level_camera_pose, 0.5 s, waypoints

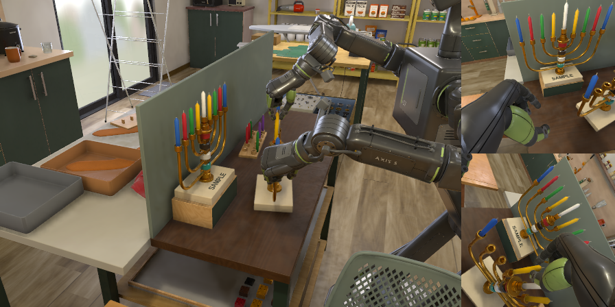R 139 418 1085, -5 98 20, -98 -1 -20, 0, tips 15 37 124, 16 58 125, 6 45 63, -10 42 56, -22 42 51. L 120 471 832, 12 86 49, 97 0 -23, 20, tips 15 -23 124, 15 -71 126, 7 -43 74, -10 -40 66, -22 -39 60. Base. Camera 1542, 0 45 89, 100 0 0
R535605521495598520402499480000t500500500i500500500m500500500r500500500l500500500 L530618458512586549597500477020t500500500i500500500m500500500r500500500l500500500 B500500500

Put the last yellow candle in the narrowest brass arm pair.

R535610521495598520402499480000t502509496i502492497r500499500 L530618458512586549597500477019i500500499r500501499l500499499
